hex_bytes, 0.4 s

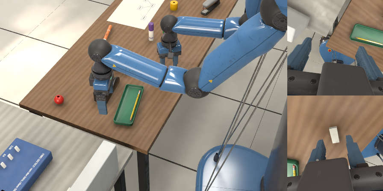R 78 1285 1447, 0 100 0, 98 0 21, 44. L -158 1106 1072, 0 100 0, 14 0 99, 94. Base. Camera 1337, -2 71 70, 100 2 0

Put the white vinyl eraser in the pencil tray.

7FF7F09867FA80C80387B800800800800800800000800800800
